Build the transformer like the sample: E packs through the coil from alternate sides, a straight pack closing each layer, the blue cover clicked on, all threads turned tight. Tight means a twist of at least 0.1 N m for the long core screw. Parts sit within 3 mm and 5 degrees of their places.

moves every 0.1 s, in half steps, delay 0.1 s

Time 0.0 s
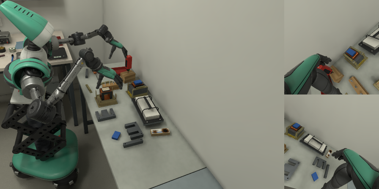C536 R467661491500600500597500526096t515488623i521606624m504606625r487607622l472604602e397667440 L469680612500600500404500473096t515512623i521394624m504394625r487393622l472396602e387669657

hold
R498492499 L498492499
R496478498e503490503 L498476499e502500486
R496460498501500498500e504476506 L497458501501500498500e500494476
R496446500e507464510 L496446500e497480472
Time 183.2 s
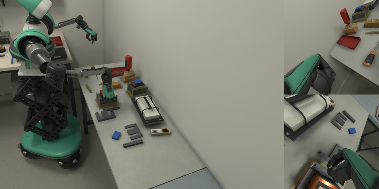C536 R462728547485592537536540416009t515535623i525558626m505559625r490541563l478540557e397650498 L403699709500600500400500503000t521456581i518453624m506456575r490460566l478461559e301680720

R511504472477506492500m501509500r500500502l501499502
R508508477474506490500t500497500r500500501
R507510481472508489500t499500501i499501500m500501500
R507510481472508489500
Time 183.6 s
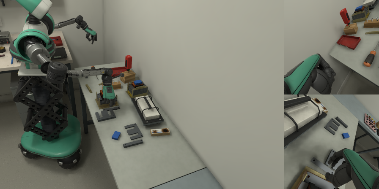C536 R464730541492598521533522408026t515526624i524567625m506567625r490540566l479539559e399651500 L403699709500600500400500503000t521456581i518453624m506456575r490460566l478461559e301680720

R504510482476506491500e517500516
R503508488481504493500
R502502492489504495500
hold
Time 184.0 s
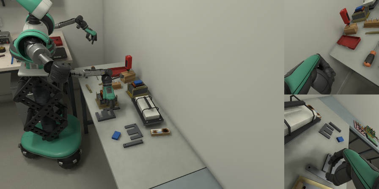C536 R465732538499600507530507405025t515527625i524567625m506567625r490540566l479539559e402651502 L403699709500600500400500503000t521456581i518453624m506456575r490460566l478461559e301680720

R500500500500500500500
R500500500
hold
R503504503
R508510510
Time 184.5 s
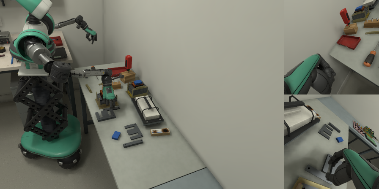C536 R465732538498600507530507405025t515527625i524567625m506567625r490540566l479539559e402652503 L403699709500600500400500503000t521456581i518453624m506456575r490460566l478461559e301680720

R514516517
R520522524
R521526525500498500500
R519526522
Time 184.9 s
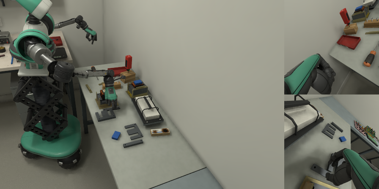C536 R470737543498600507531507405025t515527625i523567625m506567625r490540566l479539559e406654508 L403699709500600500400500503000t521456581i518453624m506456575r490460566l478461559e301680720

R511524514
R506522507
R501518503
R500518500
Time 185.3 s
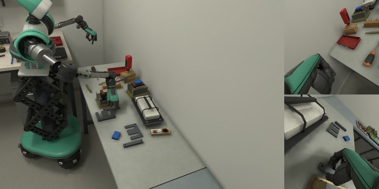C536 R471742544498600507531507405025t515527625i523567625m506567625r490540566l479539559e408656511 L403699709500600500400500503000t521456581i518453624m506456575r490460566l478461559e301680720

R500512500
R500504500
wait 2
Rt500505500i500497500m500496500
Rt500506500i500496500m500495500
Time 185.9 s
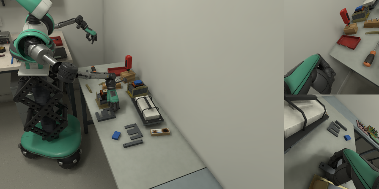C536 R471743544498600507531507405024t515527625i523566625m506567625r490540566l479539559e408657512 L403699709500600500400500503000t521456581i518453624m506456575r490460566l478461559e301680720

Rt500506500i500495500m500495500
Rt500500499i500495500m500495500
Rt500502499i500499500m500499500
Rt501507498i500499499m500498499r500500499l500501500
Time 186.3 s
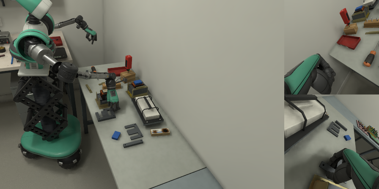C536 R471743544498600507531507405017t515530625i524562626m506562626r490540566l479539559e408657512 L403699709500600500400500503000t521456581i518453624m506456575r490460566l478461559e301680720

Rt501513497i500498499m500497498r500500497l500501498
Rt501514497i499496499m500495498
Rt501512497i499495499r500500497l501500497
Rr500500497
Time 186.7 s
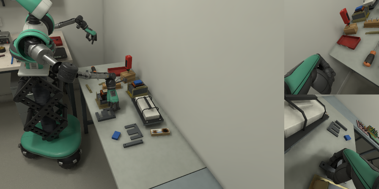C536 R471743544498600507531507405015t515533624i524563625m506563625r490540563l479539557e408657512 L403699709500600500400500503000t521456581i518453624m506456575r490460566l478461559e301680720

Rt501510497m500494497r500500497l500500498
Rr500500497l500500498
hold
Rr500501497l500501498
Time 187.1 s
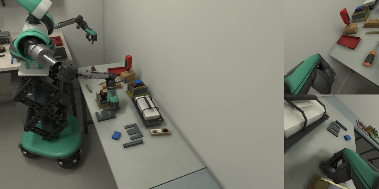C536 R471743544498600507531507405014t515533624i523563625m507563625r491540560l479539554e408657512 L403699709500600500400500503000t521456581i518453624m506456575r490460566l478461559e301680720

R500504500
R505504503
R509504504r499501498l500501498
R514504504
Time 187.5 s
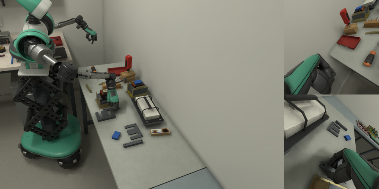C536 R472743545498600507531507405014t515533624i523562625m507563625r490541557l479541552e409657512 L403699709500600500400500503000t521456581i518453624m506456575r490460566l478461559e301680720

R513504506
R513504506m499495498r500502499
R513504506
R514504504
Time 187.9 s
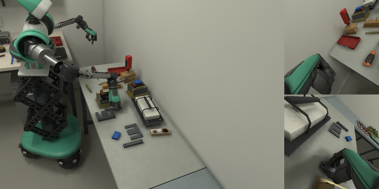C536 R475743546498600507531507405014t514533624i523562625m506563625r490543556l478541551e410658514 L403699709500600500400500503000t521456581i518453624m506456575r490460566l478461559e301680720

R512504503
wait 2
R502504501
hold
R500500500
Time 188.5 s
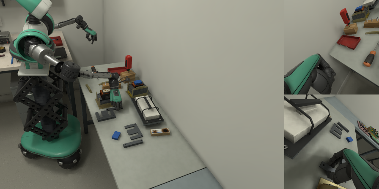C536 R476743546498600507531507405014t514533624i523562625m506563625r490543556l478541551e410658516 L403699709500600500400500503000t521456581i518453624m506456575r490460566l478461559e301680720

hold
hold
hold
R500500500
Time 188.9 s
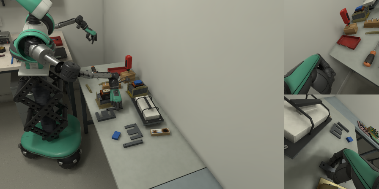C536 R476743546498600507531507405014t514533624i523562625m506563625r490543556l478541551e410658515 L403699709500600500400500503000t521456581i518453624m506456575r490460566l478461559e301680720

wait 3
Rt503509497
Rt501504499i500498499m500498499
Rt500499500i500501500m500501500
hold
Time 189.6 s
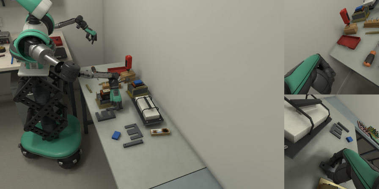C536 R476743546498600507531507405015t515533624i523563625m506563625r490543556l478541551e410658515 L403699709500600500400500503000t521456581i518453624m506456575r490460566l478461559e301680720

R500500500t500498500i500502500m500502500
Rt500498500i500502500m500502500
Rt500497500i500504500m500503500
Ri500503500m500501500
